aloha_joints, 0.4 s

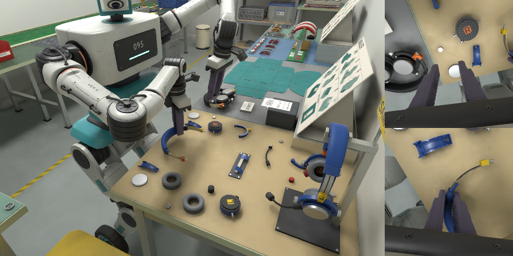R joints 79 12 -88 119 -99 93 -134, 281 19 39, -2 4 -100, 87 -49 -4, 15. L joints 129 45 -126 121 -60 77 59, 333 200 129, -17 1 -98, -5 -100 0, 39. Torso joints 288. Base. Camera 746 -636 592, -43 71 -56, 86 52 -1
[2.260, 0.783, -2.200, 2.114, -1.049, 1.340, 1.026, 0.30, 1.376, 0.203, -1.531, 2.074, -1.734, 1.618, -2.342, 0.12, 0.288, 0.000, 0.000, 0.000]

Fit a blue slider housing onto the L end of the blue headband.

[2.222, 0.709, -2.182, 2.178, -1.068, 1.255, 1.145, 0.30, 1.330, 0.544, -1.236, 2.198, -1.517, 1.464, -2.393, 0.00, 0.288, 0.000, 0.000, 0.000]
